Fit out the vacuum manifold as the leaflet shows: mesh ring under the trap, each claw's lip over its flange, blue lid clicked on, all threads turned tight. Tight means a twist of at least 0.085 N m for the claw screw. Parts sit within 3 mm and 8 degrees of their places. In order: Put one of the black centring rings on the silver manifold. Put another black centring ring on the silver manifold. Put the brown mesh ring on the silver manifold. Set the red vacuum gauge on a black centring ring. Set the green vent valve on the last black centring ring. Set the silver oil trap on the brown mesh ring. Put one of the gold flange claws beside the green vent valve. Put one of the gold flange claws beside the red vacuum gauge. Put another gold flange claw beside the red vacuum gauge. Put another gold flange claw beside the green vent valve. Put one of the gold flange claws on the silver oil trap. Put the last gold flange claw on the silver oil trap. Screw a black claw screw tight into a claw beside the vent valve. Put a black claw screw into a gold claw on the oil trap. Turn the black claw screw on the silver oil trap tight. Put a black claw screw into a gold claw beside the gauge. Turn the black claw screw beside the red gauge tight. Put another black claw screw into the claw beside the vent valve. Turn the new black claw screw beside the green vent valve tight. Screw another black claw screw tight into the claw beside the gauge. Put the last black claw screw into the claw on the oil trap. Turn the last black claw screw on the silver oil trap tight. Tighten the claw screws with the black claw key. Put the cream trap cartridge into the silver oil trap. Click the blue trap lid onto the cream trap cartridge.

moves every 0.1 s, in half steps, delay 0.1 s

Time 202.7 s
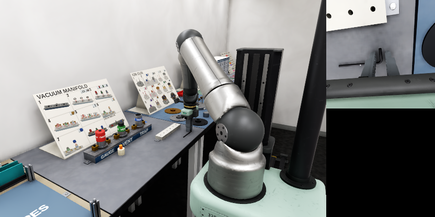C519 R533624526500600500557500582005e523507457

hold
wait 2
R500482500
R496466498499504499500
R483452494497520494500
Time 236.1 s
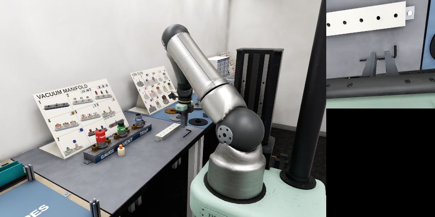C519 R520614517500600500556500583016e506500444

R403488427500498500503e451470434
R403490427e456474434
R404490426500498500500
R401488425
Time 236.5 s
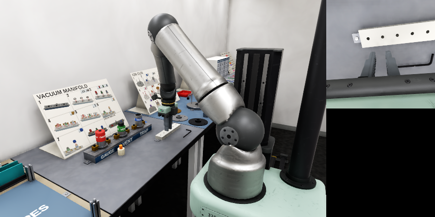C519 R499612500500600500555500583019e496494429

R401488425500498500503
R403490427
R403490427
R403488427497498500500
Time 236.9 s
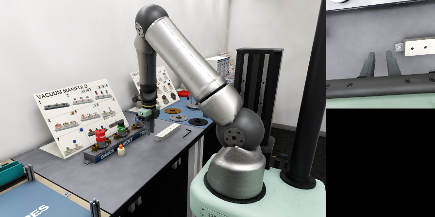C519 R477609484500600501554499584022e489491415

R404488428497498500503
R412492434
R426494443500498500500
R451500463
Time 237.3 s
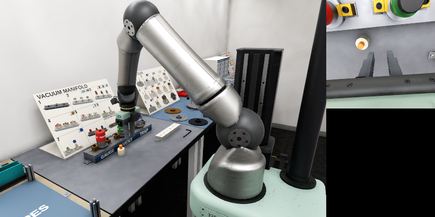C519 R457607469500600500553500585025e484491403

R475508482e486508486
R490508493e492506494
Re499502499
hold
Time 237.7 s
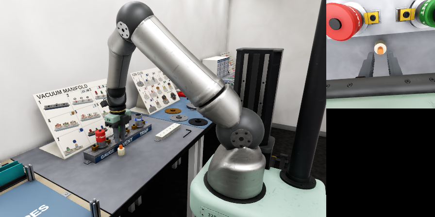C519 R451608465500600500553500585025e482492402

hold
hold
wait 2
R501498501
hold
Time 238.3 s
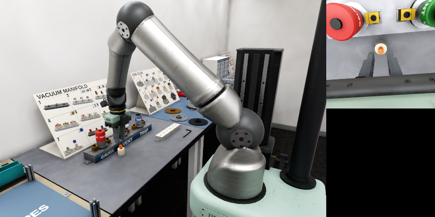C519 R451608465500600500553500585025e482492402

hold
hold
R500514500
R501528499
R500534497
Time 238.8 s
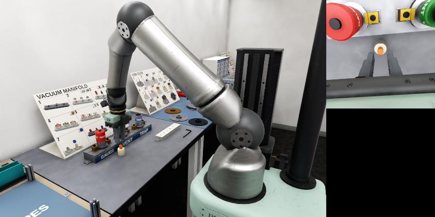C519 R452610465500600500553500585025e481493403

R500530500
R499518501
R500506500
hold
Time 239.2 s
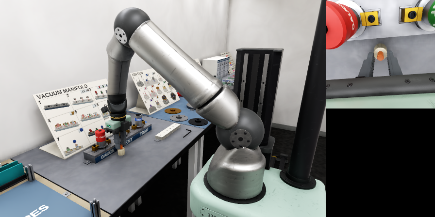C519 R451615465500600500553500585025e479495404

hold
R500500500500500500475
hold
hold
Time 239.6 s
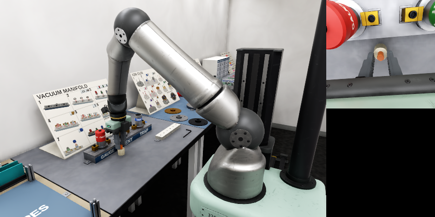C519 R452615465500600500553500585013e479495404

hold
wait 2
R500482500
R500462500
R500436500
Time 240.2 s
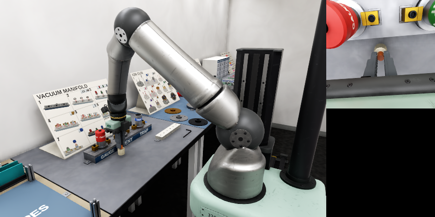C519 R452612465500600500553500585013e481493403

R503418506500502500500
R505410520500504500500
R509416541500508500500
R515436571500516500500
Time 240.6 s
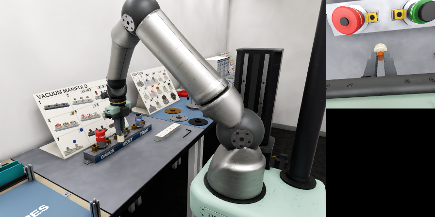C519 R452594468500600500555500584013e488486400

R523458597500522500500
R527480612500524500500
R527492618500524500500e483548575
R528498620500526500500
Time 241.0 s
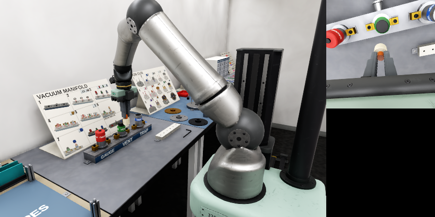C519 R458586490500600500568500574013e486493414

R530500618500526500500
R526498608501522501500
R520500591501518501500
R513506557500512500500
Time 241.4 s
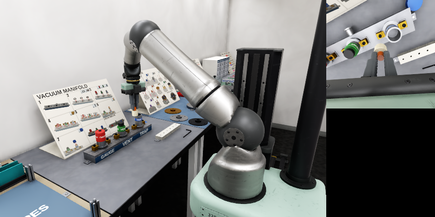C519 R464586514500600500580500560013e487505432

R508514528500506500500
R501510510
hold
hold
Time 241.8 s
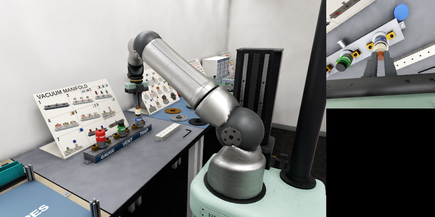C519 R465588520500600499582500557013e487508435

hold
R501504499
R501508499
R501510499
R501510499
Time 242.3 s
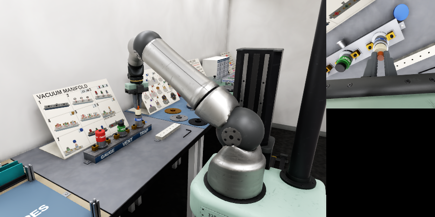C519 R465589520500600500582500557013e487509435

R500512500
R500512500
R500512500
R500510500
